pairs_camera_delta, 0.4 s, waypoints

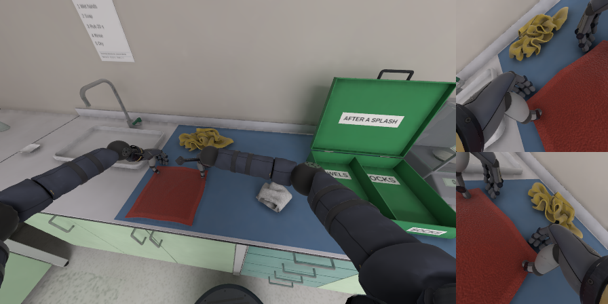R -126 91 724, -12 74 66, -26 -67 70, 44, tips 15 18 124, 21 77 125, 4 77 125, -13 75 122, -28 77 110. L -324 73 743, 12 74 66, -30 66 -69, 45, tips 14 -17 124, 21 -77 125, 4 -77 125, -12 -75 122, -28 -77 109. Base. Head -6 43. Camera 1477, 0 -73 -68

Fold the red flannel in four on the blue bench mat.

R: position x=+1 y=+5 z=-1 rotation rx=+0.0 ry=+0.1 rz=-0.1 grip=-9 thumb thumb_x=+1 thumb_y=+2 thumb_z=+1 index index_x=+0 index_y=-3 index_z=+0 middle middle_x=+0 middle_y=-4 middle_z=+0 ring ring_x=+0 ring_y=-4 ring_z=+0 little little_x=+0 little_y=-4 little_z=+0 | L: position x=-2 y=+6 z=-1 rotation rx=-0.1 ry=+0.0 rz=+0.0 grip=-9 thumb thumb_x=+1 thumb_y=-2 thumb_z=+0 index index_x=+0 index_y=+3 index_z=+0 middle middle_x=+0 middle_y=+4 middle_z=+0 ring ring_x=+0 ring_y=+5 ring_z=+0 little little_x=+0 little_y=+5 little_z=+0 | base forward=+0 left=+0 turn_left=+0.0
